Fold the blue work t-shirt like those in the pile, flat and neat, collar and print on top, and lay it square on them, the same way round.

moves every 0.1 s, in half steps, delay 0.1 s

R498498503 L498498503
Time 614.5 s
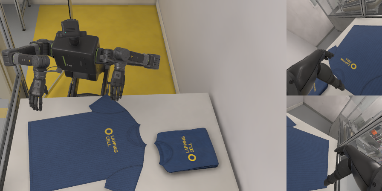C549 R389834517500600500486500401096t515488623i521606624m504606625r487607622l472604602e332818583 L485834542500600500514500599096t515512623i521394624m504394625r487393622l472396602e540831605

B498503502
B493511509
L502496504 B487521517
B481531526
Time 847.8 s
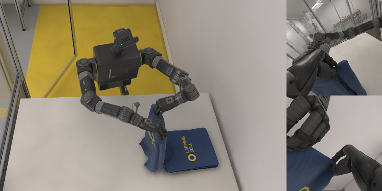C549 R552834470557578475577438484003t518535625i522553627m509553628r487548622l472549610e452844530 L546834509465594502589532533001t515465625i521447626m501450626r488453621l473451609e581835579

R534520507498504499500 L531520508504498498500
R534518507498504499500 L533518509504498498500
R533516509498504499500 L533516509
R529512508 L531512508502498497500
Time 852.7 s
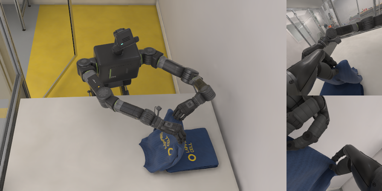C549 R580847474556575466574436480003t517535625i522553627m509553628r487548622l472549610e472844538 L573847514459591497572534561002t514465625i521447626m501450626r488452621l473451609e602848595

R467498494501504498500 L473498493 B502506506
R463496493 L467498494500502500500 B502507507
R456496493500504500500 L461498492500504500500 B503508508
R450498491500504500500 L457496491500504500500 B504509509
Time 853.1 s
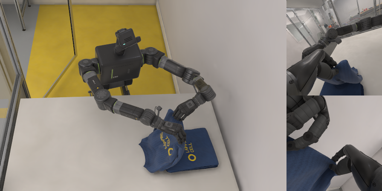C549 R580847474557575466573435479003t517535625i522553627m509553628r487548622l472549610e469844534 L573848514459591497572534561002t514465625i521447626m501450626r488452621l473451609e604848595

R448498490500504500500 L454498489500504500500 B504510510
R443498486500504500500e446494483 L451498486500504500500 B504511511
R439496488500504500500 L448496487500504500500 B504511512
R433494486500506500500 L443496486500506500500 B505512513
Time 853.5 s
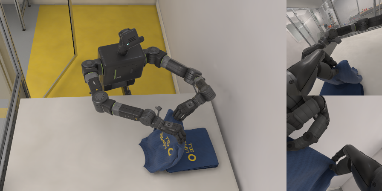C549 R580848474556575466574436479003t517535625i522553627m509553628r487548622l472549610e466843529 L573848514459591497572534561002t514465625i521447626m501450626r488452621l473451609e607849595

R430496484500506500500 L437496484500506500500 B505513513
R429498483500506500500 L436498483500506500500e476494475 B505514514
R426500483500506500500 L436498483500506500500 B506514515
R426496483500506500500e434496492 L435496485500506500500 B506515515
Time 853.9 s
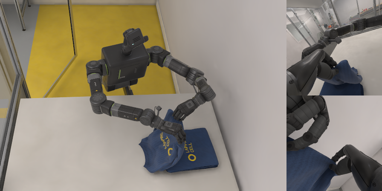C549 R580848474557575466574436479003t517535625i522553627m509553628r487548622l472549610e464842525 L573848513459591497572534561002t514465625i521447626m501450626r488452621l473451609e611848595

R422498481500506500500 L431498482500506500500 B506515515
R422498481500508500500 L431498482498506499500 B506515515
R420496481500508500500 L430496481498506499500 B506516516
R420498481500506500500 L430496481500506500500 B506516516
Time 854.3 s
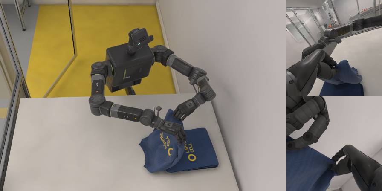C549 R579847474557575466573435479003t517535625i522553627m509553628r487548622l472549610e462842522 L573848513460591497572534561002t514465625i521447626m501450626r488452621l473451609e615847596

R423498484500506500500e438504500 L431498482499506502500 B506515516
R422498481500506500500e439502503 L431498482499506502500 B506515516
R424496482500506500500e443502503 L431498482500506500500 B505515515
R424498482500508500500e442506505 L434496482500506500500 B505515515
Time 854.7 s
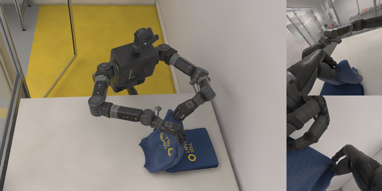C549 R579847474557575466573435480003t517535625i522553627m509553628r487548622l472549610e462842521 L573848513459591497572534561002t514465625i521447626m501450626r488452621l473451609e618847596

R426498483500508500500e444506506 L435498485500508500500 B506515515
R430498484500506500500 L439498485500506500500 B506514515
R436500483500506500500 L442498485500506500500 B505513514
R438498487500506500500 L446496486500504500500e465490477 B505512513
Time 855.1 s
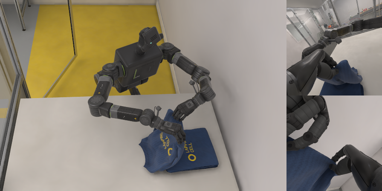C549 R579847474557575466573435479003t517535625i522553627m509553628r487548622l472549610e462843521 L573848513459591497572534561002t514465625i521447626m501450626r488452621l473451609e619846596

R439496488 L447496488498504499500e468488479 B505512512
R444496489500504500500 L451498489497504500500e469494478 B504511511
R451498489500504500500 L457498491499504502500e469496478 B504510510
R454496489500504500500 L460498491500504500500e467494481 B504510510
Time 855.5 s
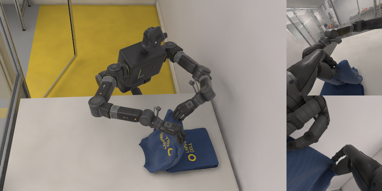C549 R579848474557575466573435480003t517535625i522553627m509553628r487548622l472549610e463845522 L572848513460591497572534561002t514465625i521447626m501450626r488452621l473451609e620844597

R458496489500504500500 L463498490500504500500e468492482 B503509509
R465498494500504500500 L469498495 B503507507
R468496497 L472496497500502500500 B502506506
R475496494500502500500 L475496497 B502505505
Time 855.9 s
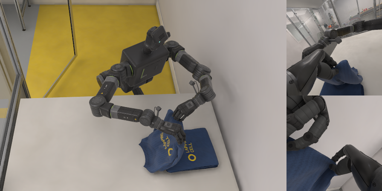C549 R579848474557575466573435479003t517535625i522553627m509553628r487548622l472549610e464846523 L573848513459591497572534561002t514465625i521447626m501450626r488452621l473451609e620843597

R482498497 L484498498500502500500 B502504504
R488498499499502502500 L490498500 B501503503
R494498501 L494498501
hold
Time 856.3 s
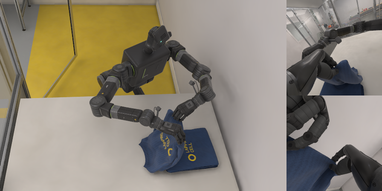C549 R579848474557575466574435479003t517535625i522553627m509553628r487548622l472549610e464847524 L573848513459591497572534561002t514465625i521447626m501450626r488452621l473451609e620842598

hold
hold
hold
hold
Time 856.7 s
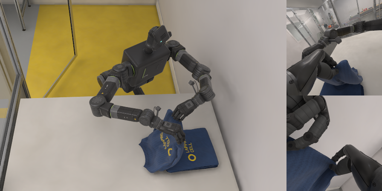C549 R578847474556575466574436479003t517535625i522553627m509553628r487548622l472549610e464846524 L572847513459591497572534561002t514465625i521447626m501450626r488452621l473451609e619842598

hold
hold
R505498504 L504498505
R511500505 L511500505501500498500
R518502506500500503500 L517502507e503488502
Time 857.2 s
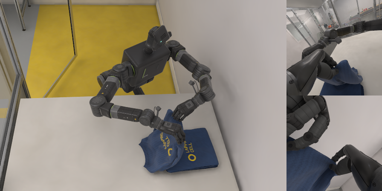C549 R579848474556575466574436479003t517535625i522553627m509553628r487548622l472549610e464846524 L572848513459591497572534561002t514465625i521447626m501449626r488452621l473451609e620842598

R523502506502500504500 L521504508502500497500e504486505
R529504508502498504500 L529504508e507486507
R533506509501498506500 L533506509502500497500e504488505
R537510510501498506500 L537510510504500495500e504490505
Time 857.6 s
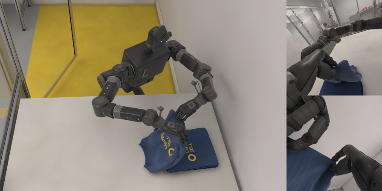C549 R583849475555577467575437479003t517535625i522553626m509553628r487548622l472549610e468846523 L577849514461592498573532561002t514465625i521448626m501450626r488452621l473451609e621840599

R543512509501498506500 L541514512505500494500e505492506
R547516510503498507500 L545516510506498495500
R549518511503498507500 L546518511506500495500
R548520512503498507500 L546520511505500494500
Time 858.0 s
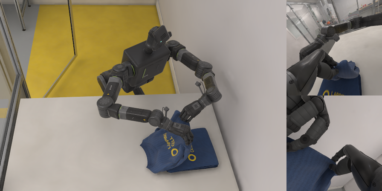C549 R591852476552580469578441480003t517535625i522553626m509553628r487548622l472549610e476845521 L585852515464593501573527562002t514465625i521448626m501450626r488452621l473451609e623839600

R546522511503498507500 L545524513505500494500
R545522510501498508500 L543524512505500494500
R545522510501498508500 L543524512505500494500
R543524509503498507500 L542526511504500491500
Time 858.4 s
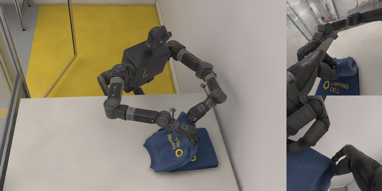C549 R601857478548583472581446480003t518535625i522553626m509553628r487548622l472549610e485845520 L594857517468595505574522563002t514465625i521448626m501450626r488452621l473451609e624840601

R543526509505498506500 L539528511504498488500
R540530509505498506500e550504499 L536530511502498487500
R540532509504498508500e548502502 L536532511502500487500
R539532508503500507500 L537534510502500487500
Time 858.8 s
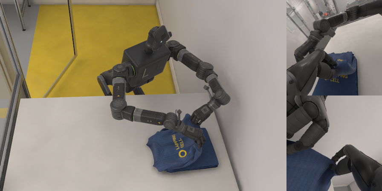C549 R609863479544586475584451479003t518535625i522553626m509553628r487548622l472549610e494845520 L602863518475596507575515564002t514465625i521448626m501450626r488452621l473451609e625841601

R539534508505500506500 L536536509504500488500
R536536509505498506500 L533536509504498488500
R531534508505498506500 L527534510503498490500
R527530507503500507500 L525532510501500488500
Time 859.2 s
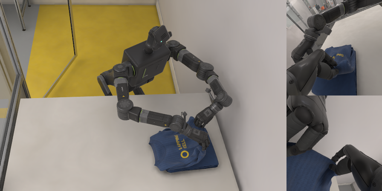C549 R616870480540589479587455478003t518535625i522553626m509553628r487548622l472549610e502847520 L610870519482598509576508564002t514466625i521448626m501450626r488452621l473451609e626843602

R524526508502500504500 L521528508501500491500
R520524507502498504500 L517524507501500491500
R514520505502498504500 L513520507502498494500
R511514505 L511514505
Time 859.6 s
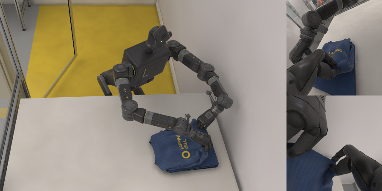C549 R621877481537591481589459478003t518535625i522553626m509553628r487548622l472549610e508849521 L614877520489599510577502564002t514466625i521448626m501450626r488452621l473451609e628845603

R508508503500500503500 L508510506500500497500
R505504504 L504504505500500497500
hold
hold
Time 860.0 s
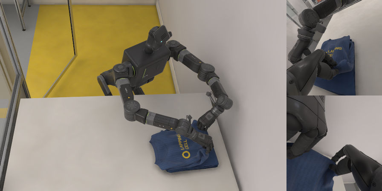C549 R623879481536592482590461478003t518535625i522553626m509553628r487548622l472549610e511850522 L616879520491599511577500564002t514466625i521448626m501450626r488452621l473451609e629846603

hold
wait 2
R502496504 L503498507
hold
hold
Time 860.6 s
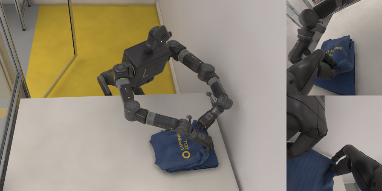C549 R623880481536592482589461478003t518535625i522553626m509553628r487548622l472549610e511851522 L616879520491599511576500564002t514466625i521448626m501450626r488452621l473451609e629846603

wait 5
R504500505 L502500504
R506504505502500501500 L505504506500500497500
R511510505503500502500 L508510506501500496500e499498502
R514514505503500502500 L513516507500498493500
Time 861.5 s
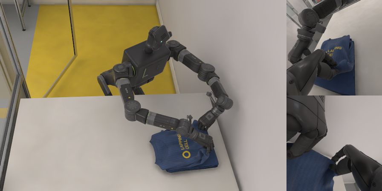C549 R624880481535592482590461478003t518535625i522553626m509553628r487548622l472549610e512851522 L617880521492599511577500564002t514466625i521448626m501450626r488452621l473451609e629846603

R518520506505498504500 L517520507500498493500
R520524507504498505500 L520524507499498492500
R521526508504498505500 L520526507500498490500
R523526506504500505500 L520526507500498490500
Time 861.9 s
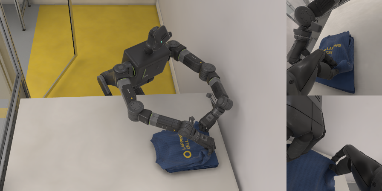C549 R627884482533593486591464478003t518534625i522553626m509553628r487548622l472549610e517853523 L620884521496599511576496565002t514466625i521448626m501450626r488452621l473451609e631847605

R521526505504500505500 L519526508500500490500
R520526507504500505500 L520526507500500490500
R520526507506498505500 L519526508500498490500
R519524504506498505500 L517524507498498489500
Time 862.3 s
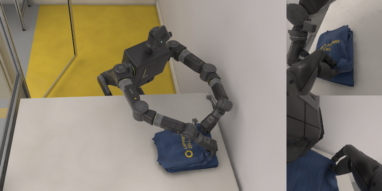C549 R632890483530595488592468477003t518534625i522553626m509553628r487548622l472549610e524856526 L625890522503599511575491565002t514466625i521448626m501450626r488452621l473451609e633849606

R516520505505498506500 L515522506498498489500
R514516505504500505500 L511518505500498490500
R508512506502500504500 L508512506
R504508505503500502500 L504508505501500496500
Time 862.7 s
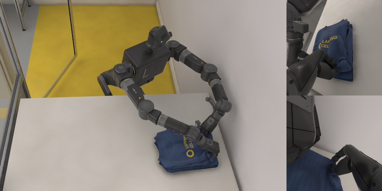C549 R635895483526596493593473477003t518534625i522552626m509553627r487548622l472549610e533858530 L628895522510599510574486566002t514466625i521448626m501450626r488452621l473451609e635850607

hold
R499500504 L500500503
hold
hold
hold
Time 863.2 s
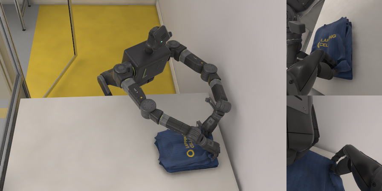C549 R636896483525597494594474477003t518534625i522553626m509553627r487548622l472549610e535858532 L629896523511599511574484566002t514466625i521449626m501450626r488452621l473451609e635851608

R496494502498500499500 L496494502
R493490503 L494490501499498502500
R489484502497500498500 L492484501499500504500
R484480501 L490480500499500504500
R483476500495502496500e473486486 L487476501499500504500
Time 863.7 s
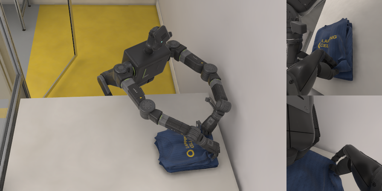C549 R635895483526596493593473477003t518534625i522552626m509553627r487548622l472549610e533858530 L628895523510599510574486566002t514466625i521448626m501450626r488452621l473451609e635851608

R480472500495502496500 L484474501498500506500
R480470500495502496500 L483472500499502509500
R482472502495500496500 L483472500500502507500
R483476500 L486476499500500507500
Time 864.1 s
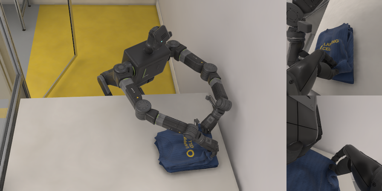C549 R632890483528595490593470477003t518534625i522552626m509553627r487548622l472549610e526855527 L625890522506599510575490566002t514466625i521448626m501450626r488452621l473451609e634849607

R484478501497500498500 L487478501500500507500
R489482502 L489482502
R490486503497500498500 L492486501
hold
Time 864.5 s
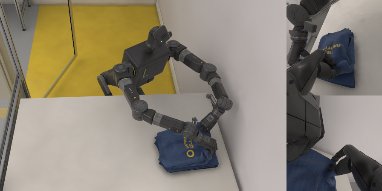C549 R630886482530595488592468478003t518534625i522553626m509553627r487548622l472549610e522853525 L623886521501600510576493565002t514466625i521448626m501450626r488452621l473451609e633848606

hold
R499498502
hold
hold
R495492504 L495492504499500502500
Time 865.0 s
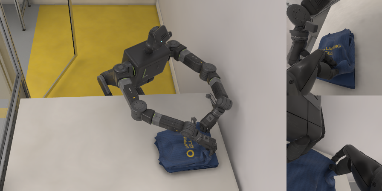C549 R629886482530594487592467478003t518534625i522553626m509553627r487548622l472549610e521853525 L622886521501600510576493565002t514466625i521448626m501450626r488452621l473451609e632847605

R490486503 L492486504499500504500
R484480501500502497500 L488480503498500506500
R480476500498502496500 L484476501498500506500e494488495
R476470500496502495500 L478470499498498506500
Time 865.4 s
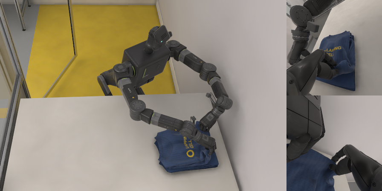C549 R627884482531594486591466477003t518534625i522553626m509553627r487548622l472549610e519852524 L621883521498600509576496565002t514466625i521448626m501450626r488452621l473451609e632847606

R471462499495500496500e469482492 L474464498499498509500
R467456498495502494500 L470458501497498510500
R463454500495502494500 L466454503496498512500
R458450499495502494500 L462450502496498512500
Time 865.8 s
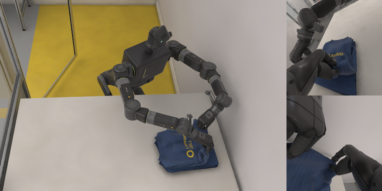C549 R622876481535592483590462477003t518534625i522553626m509553628r487548622l472549610e512849522 L615876520492599507575501566002t514466625i521448626m501450626r488452621l473451609e631844605

R456446500493502493500 L458446499497498515500
R453442500494502491500 L456444500497498515500
R450444501494502491500 L454444502495498516500
R449444502493502493500e447480498 L455444504497498515500
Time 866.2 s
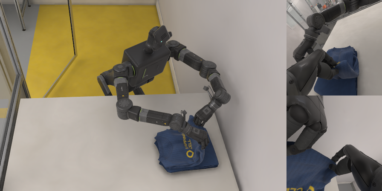C549 R613866480539589479587456478003t518534625i522553626m509553628r487548622l472549610e501845520 L607866519483598505574510567002t514466625i521448626m501450626r488452621l473451609e631842605

R450444504493502493500 L455446504497498515500
R450444504493502493500 L455446504495498516500
R450446504493502493500 L455446504495498516500e496486499
R449446505493502493500 L455446507497498515500e496484502
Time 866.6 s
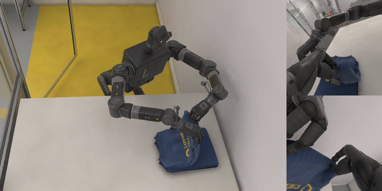C549 R603855480544586474584450479003t518535625i522553626m509553628r487548622l472549610e489842520 L597855519472596502572519567002t514466625i521448626m501450626r488452621l473451609e630840605

R449448505496502492500 L454446509497498515500e496486499
R448444507496502492500 L453446510495498514500e497488498
R448446507496502495500 L453446510496498512500e494488498
R448446507496500495500 L453446510495500511500e492486497
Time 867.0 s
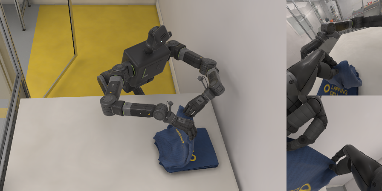C549 R593845480548582470581445479003t518535625i522553626m509553628r487548622l472549610e479840521 L587845520463593499569528567002t514465625i521448626m501449626r488452621l473451609e630837606

R448446507496500495500 L451446509495500511500e489486495
R448446507496502495500 L451446509495498511500e491486496
R445446507496502495500 L450446511495498511500e491486499
R444452509496500495500 L449452512495500511500e491488499
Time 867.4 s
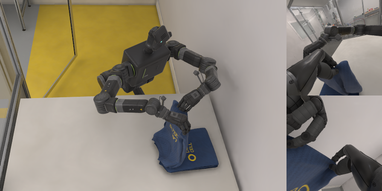C549 R582834481551580467579442480003t518535625i522553626m509553628r487548622l472549610e470838523 L577834521457590496566534567002t514465625i521448626m501449626r488452621l473451609e628833606

R443456511497500493500 L446454513496500512500e490488497
R440462511497500493500 L445460512497500510500
R440464511 L443462513497502508500
R442468512498500496500 L446470513498502506500
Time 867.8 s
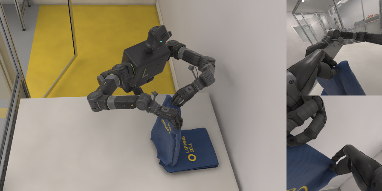C549 R570826483554577466576438481003t518535625i522553626m509553628r487548622l472549610e461839526 L566826523451587494564541565001t514465625i521448626m501449626r488452621l473451609e627831606

R447474511 L449474512498504506500
R452478512 L453478513499504504500
R457482511500500500500 L458480514499502504500
R463484510500500497500 L466484513500502503500
